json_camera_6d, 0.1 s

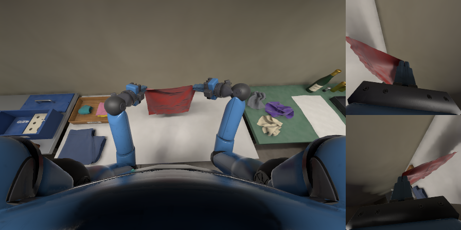R 125 -152 629, -68 -26 68, 36 69 62, 2. L -157 -145 625, 29 -49 82, 16 -82 -55, 2. Base. Head 0 60. Camera 946, 0 -50 -87
{"right": {"position": [0.125, -0.152, 0.629], "rotation": [0.636, -0.671, 0.380, 0.358, 0.694, 0.625], "gripper": 0.002}, "left": {"position": [-0.157, -0.145, 0.625], "rotation": [-0.945, -0.286, 0.157, 0.158, -0.822, -0.547], "gripper": 0.002}, "base": [0.000, 0.000, 0.000], "head": [-0.002, 1.049]}

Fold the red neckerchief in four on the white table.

{"right": {"position": [0.120, -0.153, 0.631], "rotation": [0.636, -0.673, 0.378, 0.363, 0.693, 0.623], "gripper": 0.000}, "left": {"position": [-0.162, -0.146, 0.627], "rotation": [-0.945, -0.284, 0.160, 0.154, -0.823, -0.547], "gripper": 0.000}, "base": [0.000, 0.000, 0.000], "head": [-0.003, 1.048]}
